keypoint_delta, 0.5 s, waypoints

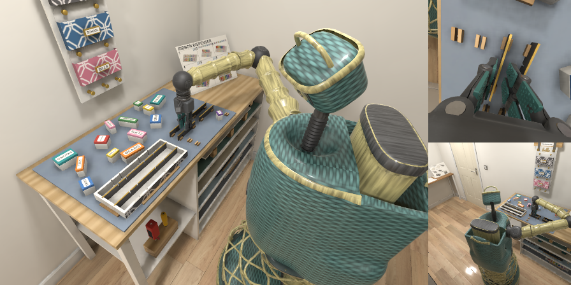R -121 698 935, 0 100 0, -86 0 51, 20. Base. Camera 768, 2 66 75, 100 -3 0

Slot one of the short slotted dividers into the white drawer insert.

R501525499481501511516501491 B500500500
